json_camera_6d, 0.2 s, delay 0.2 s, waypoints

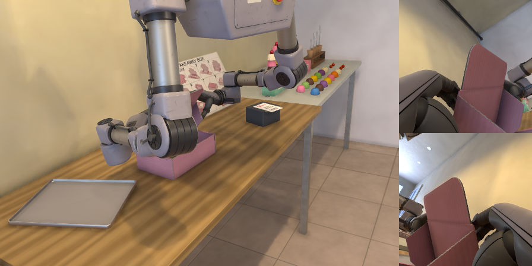R -29 -80 1398, -56 75 -35, -61 -66 -44, 63, tips 15 7 124, 24 86 125, 5 86 125, -14 86 122, -35 83 111. L -149 -12 1251, 44 20 88, 5 97 -25, 62, tips 15 -9 125, 24 -86 125, 5 -86 126, -11 -40 66, -27 -37 60. Base. Camera 1387, -6 -93 -37
{"right": {"position": [-0.029, -0.080, 1.398], "rotation": [0.562, 0.031, -0.827, -0.613, -0.656, -0.441], "gripper": 0.063, "thumb": [0.015, 0.007, 0.124], "index": [0.024, 0.086, 0.125], "middle": [0.005, 0.086, 0.125], "ring": [-0.014, 0.086, 0.122], "little": [-0.035, 0.083, 0.111]}, "left": {"position": [-0.149, -0.012, 1.251], "rotation": [0.899, -0.154, -0.410, 0.054, 0.968, -0.246], "gripper": 0.062, "thumb": [0.015, -0.009, 0.125], "index": [0.024, -0.086, 0.125], "middle": [0.005, -0.086, 0.126], "ring": [-0.011, -0.040, 0.066], "little": [-0.027, -0.037, 0.060]}, "base": [0.000, 0.000, 0.000]}

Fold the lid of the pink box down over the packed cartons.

{"right": {"position": [-0.020, -0.066, 1.398], "rotation": [0.595, 0.153, -0.789, -0.525, -0.670, -0.526], "gripper": 0.062, "thumb": [0.015, 0.008, 0.125], "index": [0.024, 0.085, 0.125], "middle": [0.005, 0.085, 0.125], "ring": [-0.014, 0.086, 0.122], "little": [-0.036, 0.086, 0.109]}, "left": {"position": [-0.141, 0.003, 1.250], "rotation": [0.926, -0.030, -0.377, -0.034, 0.986, -0.162], "gripper": 0.056, "thumb": [0.016, -0.013, 0.124], "index": [0.024, -0.082, 0.125], "middle": [0.005, -0.082, 0.125], "ring": [-0.011, -0.040, 0.064], "little": [-0.027, -0.038, 0.058]}, "base": [0.000, 0.000, 0.000]}
